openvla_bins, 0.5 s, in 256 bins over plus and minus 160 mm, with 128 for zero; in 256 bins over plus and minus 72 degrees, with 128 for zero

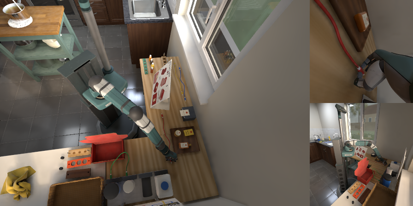R 135 495 1191, -9 84 54, 100 9 2, 5, tips 18 32 106, 18 61 108, 6 43 74. Base. Camera 2037, 6 -44 -89

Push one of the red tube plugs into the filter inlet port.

128 129 129 128 128 128 0 129 133 125 129 123 125 128 128 126 128 128 128
